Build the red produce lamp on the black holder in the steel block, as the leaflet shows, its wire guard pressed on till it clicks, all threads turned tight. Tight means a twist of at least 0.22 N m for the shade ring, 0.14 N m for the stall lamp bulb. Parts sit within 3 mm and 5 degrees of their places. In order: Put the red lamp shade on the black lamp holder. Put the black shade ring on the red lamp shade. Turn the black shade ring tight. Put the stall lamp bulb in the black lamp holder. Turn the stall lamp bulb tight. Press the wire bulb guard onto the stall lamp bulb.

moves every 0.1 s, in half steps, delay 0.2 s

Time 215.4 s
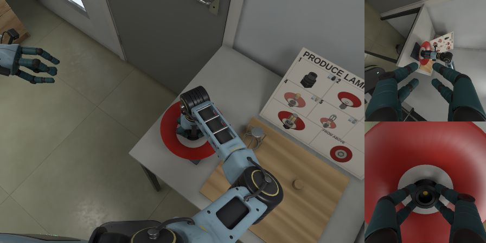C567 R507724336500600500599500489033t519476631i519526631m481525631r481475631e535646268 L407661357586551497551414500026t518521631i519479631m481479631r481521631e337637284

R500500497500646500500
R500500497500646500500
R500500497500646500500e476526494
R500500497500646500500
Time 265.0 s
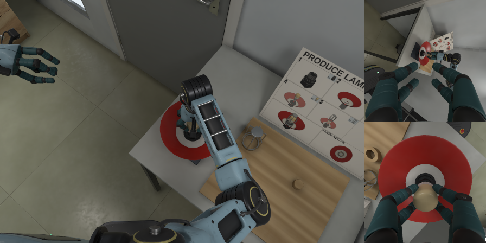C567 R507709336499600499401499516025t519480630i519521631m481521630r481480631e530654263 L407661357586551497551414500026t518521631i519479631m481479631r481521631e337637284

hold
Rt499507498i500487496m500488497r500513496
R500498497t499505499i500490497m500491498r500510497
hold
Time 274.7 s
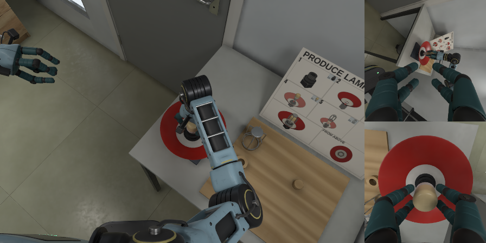C567 R507710336499600499414500551040t518472631i519528631m481529631r481472631e527656262 L407661357586551497551414500026t518521631i519479631m481479631r481521631e337637285

R500500497500360500500
R500498497500358500500
R500498497500358500500
R499498496498358501500
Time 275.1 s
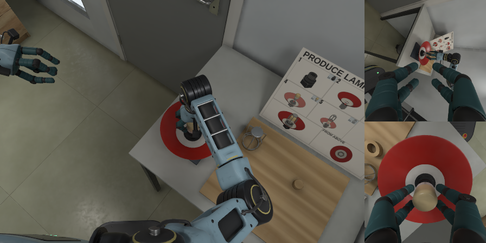C567 R507710336500600499401500486040t518472631i519528631m481528631r481472631e532652264 L407661357586551497551414500026t518521631i519479631m481479631r481521631e337637284

R499498498498358501500e512480511
R500498497498358501500
R499498498500358500500
R500498497500358500500
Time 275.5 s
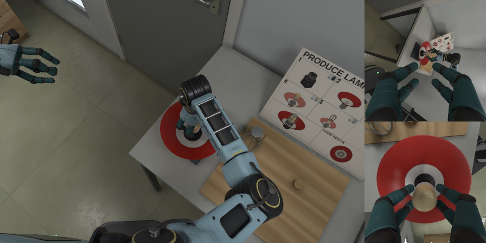C567 R507710336501600499434500425040t518472631i519528631m481528631r481472631e535647265 L407661357586551497551414500026t518521631i519479631m481479631r481521631e337637284

R500498497501356502500
R500498497500356503500
R500498497498358501500
R500498497500358500500
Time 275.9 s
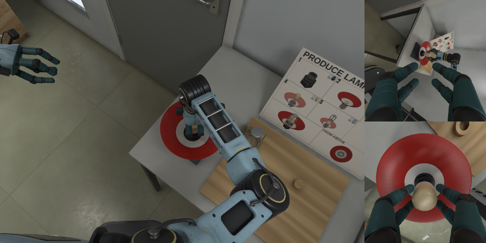C567 R507710336501600500519500402040t518472631i519528631m481528631r481472631e538644267 L407661357586551497551414500026t518521631i519479631m481479631r481521631e337637284

R500500497500358500500
R499500498501358502500
R500498497500386500500
R500498497500428500500
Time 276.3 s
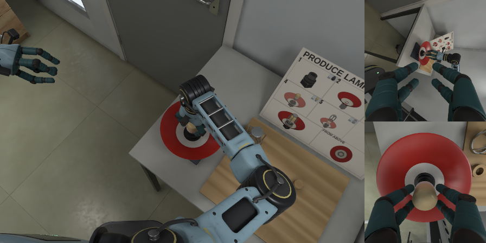C567 R507710336501600500584499446040t518472631i519528631m481528631r481472631e539641268 L407661357586551497551414500026t518521631i519479631m481479631r481521631e337637284

R500498497500468500500
hold
hold
hold
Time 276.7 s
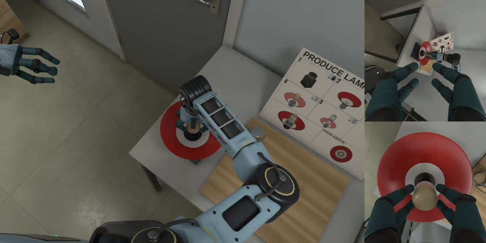C567 R507710336501600501600499494040t518472631i519528631m481528631r481472631e540639268 L407661357586551497551414500026t518521631i519479631m481479631r481521631e337637284

Rt500504500i500495500m500495500r500505500
hold
Rt500504500i500495500m500495500r500505500
Rt500504500i500495500m500495500r500505500
Rt500499500i500494500m500495500r500505500
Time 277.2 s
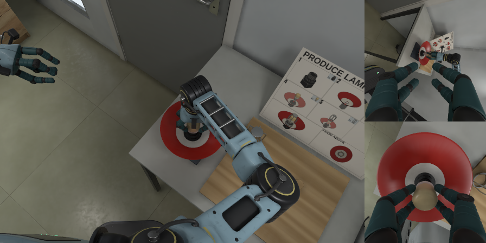C567 R507710336500600501600500494033t518475631i519524631m481524631r481476631e540639268 L407661357586551497551414500026t518521631i519479631m481479631r481521631e337637284

Ri500499500m500496500r500505500
Rt500501500i500497499m500499500r500503499
Rt500507499i500490497m500493498r500509497
Rt500509498i500486495m500489496r500513495
Rm500489496
R499498498500508500500r500512496
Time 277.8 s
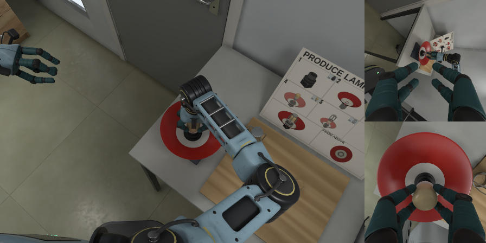C567 R507710336500600501600500494029t518477631i519522631m481520631r481480631e540639268 L407661357586551497551414500026t518521631i519479631m481479631r481521631e337637284

R497498497500544500500i500487496
R497498497500582500500t500507498m500489497r500512496
R499498498500612500500i500486496e489518496
R499498498502624499500t500508498i500485495m500487496r500514495
R499498498502628499500t500509497i500483494m500486495r500516494
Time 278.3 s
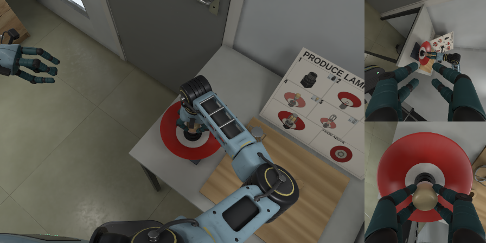C567 R507710336500600500597500475028t518477631i519522631m481519630r481480631e540639268 L407661357586551497551414500026t518521631i519479631m481479631r481521631e337637284

R499498496502628499500t500510497
R500498497500628500500m500486495
R500498497500628500500i500483494
R500498497500628500500
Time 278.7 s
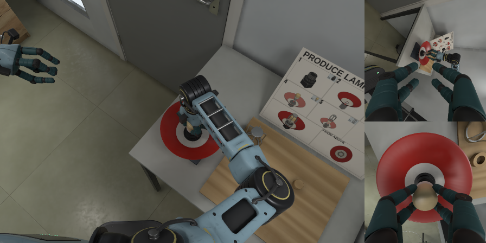C567 R507710336501600500557500418027t519478630i519521631m481519631r481480631e539642267 L407661357586551497551414500026t518521631i519479631m481479631r481521631e337637284

R499498498500628500500e480526496
R499498498500628500500
R500498497499628498500
R499498496500628497500
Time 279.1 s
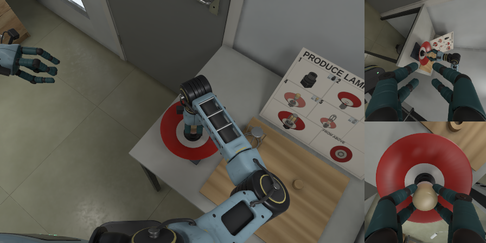C567 R507710336500600500488500401027t519478630i519521631m481519631r481480631e537645266 L407661357586551497551414500026t518521631i519479631m481479631r481521631e337637284

R499498496500622497500
R497498497502596499500
R500498497500568500500
R500498497500548500500
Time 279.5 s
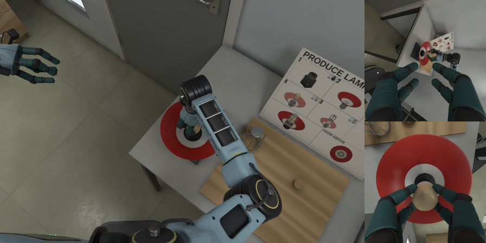C567 R507710336500600499426500433027t519478630i519521631m481519630r481480631e534649265 L407661357586551497551414500026t518521631i519479631m481479631r481521631e337637284

R500498497500540500500
R500498497500536500500
R500498497500536500500
R499498496499534498500
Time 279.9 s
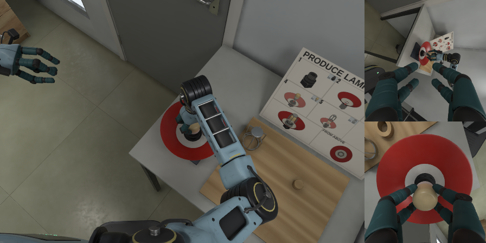C567 R507710336500600500407500463027t519478630i519521631m481519630r481480631e533651264 L407661357586551497551414500026t518521631i519479631m481479631r481521631e337637284

R499498496499536498500
R497498497499536498500t499507498i501485495m501488496r501513496
R500500497500536500500t499509497i501484494m501486495r501515495
R500500497500536500500i501483494r501515495
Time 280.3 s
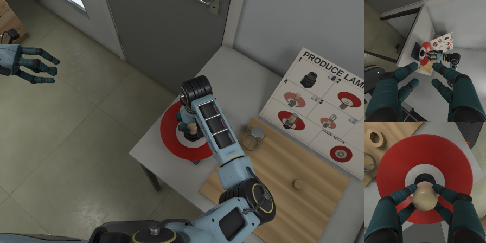C567 R507710336500600499402500482027t519478630i519521631m481519630r481480631e532652264 L407661357586551497551414500026t518521631i519479631m481479631r481521631e337637284

R500498497500536500500i501483494m501486495r501515495
R499498496500536500500r501515495
R499500496500534500500
R499500496500528500500
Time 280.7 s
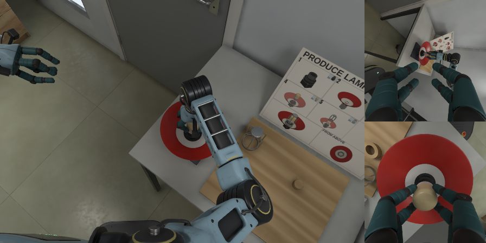C567 R507710336500600499400500500027t518478630i519521631m481519630r481480631e531653263 L407661357586551497551414500026t518521631i519479631m481479631r481521631e337637284

R499498496500520500500
R500498497500500500500
hold
hold
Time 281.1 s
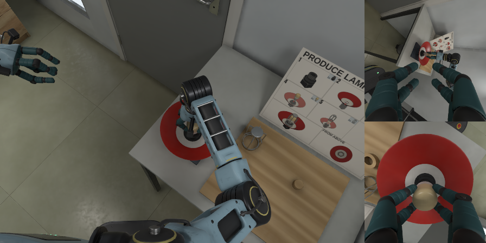C567 R507710336499600500402499518027t518478630i519521631m481519630r481480631e530654263 L407661357586551497551414500026t518521631i519479631m481479631r481521631e337637284

hold
hold
Rt500508498i501485495m501487495r501514496
Rt500504499i500493498m500494498r500506498
Rt500499500i500501500m500501500r500499500
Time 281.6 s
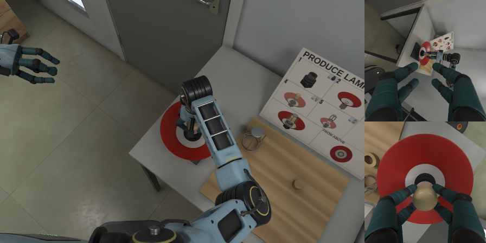C567 R507710336499600500401499516028t519477630i519522631m481519630r481480631e531653263 L407661357586551497551414500026t518521631i519479631m481479631r481521631e337637284

Rt500497500i500503500m500503500r500498500
Rt500496500i500504500m500504500r500496500
Rt500492500i500509500m500511500r500490500
Rt500493501m500511501r500489500
Rt500497501i500505500r500493500
Rm500503500r500498500
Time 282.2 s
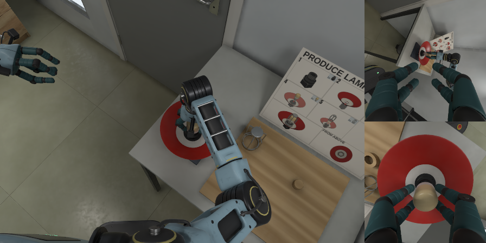C567 R507710336499600499401499516041t519471630i519528631m481527631r481473631e531653263 L407661357586551497551414500026t518521631i519479631m481479631r481521631e337637284

R499478498
R500450497
R522430495
R553428492
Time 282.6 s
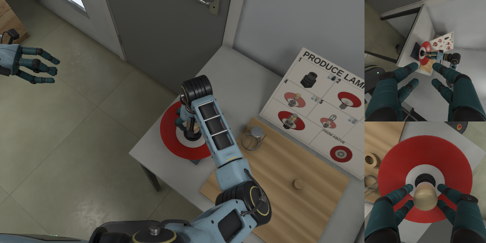C567 R507709336499600499401499516045t519469631i519531631m481532631r481469631e531653263 L407661357586551497551414500026t518521631i519479631m481479631r481521631e337637284

R589446487
R615468487
R629488485
R635498485
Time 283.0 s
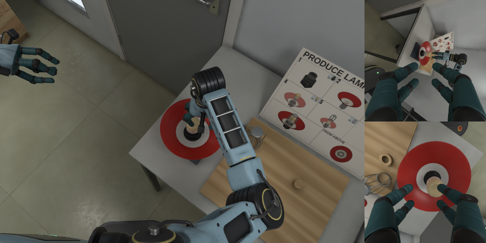C567 R516698335499600500401499516045t519469631i519531631m481532631r481469631e536649262 L407661357586551497551414500026t518521631i519479631m481479631r481521631e337637284

R635508485
R633514484500500497500
R625522483e515484490
R616526485
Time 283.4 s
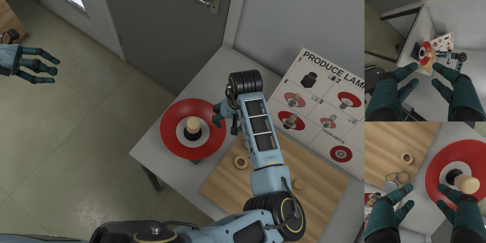C567 R535698334499600499401499516045t519469631i519531631m481531631r481469631e543643257 L407661357586551497551414500026t518521631i519479631m481479631r481521631e337637284

R596528487
R575524489
R548516491
hold
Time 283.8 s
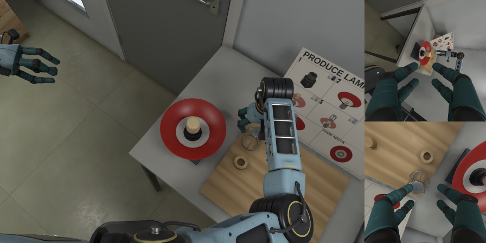C567 R557703331499600500401499515045t519469631i519531631m481531631r481469631e545640256 L407661357586551497551414500026t518521631i519479631m481479631r481521631e337637284

hold
R500498497
R499498498502500499500
hold
hold
